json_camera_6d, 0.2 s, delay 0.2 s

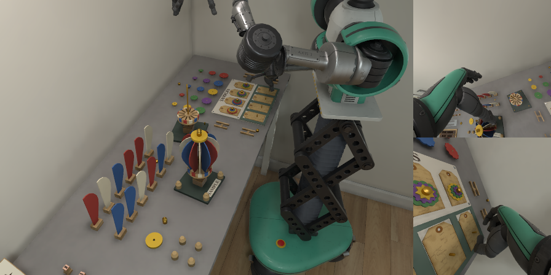R 312 -249 1665, 32 60 73, -13 -74 66, 16, tips 17 25 107, 17 68 108, 6 44 74, -10 40 66, -22 39 59. L -35 -405 1083, 0 74 67, 99 8 -8, 96, tips 15 12 123, 21 -106 124, 4 -106 125, -13 -107 122, -28 -104 102. Base. Camera 975, 0 -74 -68
{"right": {"position": [0.312, -0.249, 1.665], "rotation": [-0.937, 0.308, 0.164, -0.128, -0.741, 0.660], "gripper": 0.016, "thumb": [0.017, 0.025, 0.107], "index": [0.017, 0.068, 0.108], "middle": [0.006, 0.044, 0.074], "ring": [-0.010, 0.040, 0.066], "little": [-0.022, 0.039, 0.059]}, "left": {"position": [-0.035, -0.405, 1.083], "rotation": [0.114, -0.670, 0.734, 0.993, 0.079, -0.083], "gripper": 0.096, "thumb": [0.015, 0.012, 0.123], "index": [0.021, -0.106, 0.124], "middle": [0.004, -0.106, 0.125], "ring": [-0.013, -0.107, 0.122], "little": [-0.028, -0.104, 0.102]}, "base": [0.000, 0.000, 0.000]}

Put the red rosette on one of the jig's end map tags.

{"right": {"position": [0.291, -0.304, 1.646], "rotation": [-0.990, 0.141, -0.017, -0.111, -0.694, 0.712], "gripper": 0.033, "thumb": [0.015, 0.013, 0.109], "index": [0.016, 0.079, 0.109], "middle": [0.006, 0.044, 0.074], "ring": [-0.010, 0.041, 0.065], "little": [-0.022, 0.039, 0.059]}, "left": {"position": [-0.035, -0.405, 1.083], "rotation": [0.114, -0.670, 0.734, 0.993, 0.079, -0.082], "gripper": 0.096, "thumb": [0.015, 0.012, 0.123], "index": [0.021, -0.106, 0.124], "middle": [0.004, -0.106, 0.125], "ring": [-0.013, -0.107, 0.122], "little": [-0.028, -0.104, 0.102]}, "base": [0.000, 0.000, 0.000]}
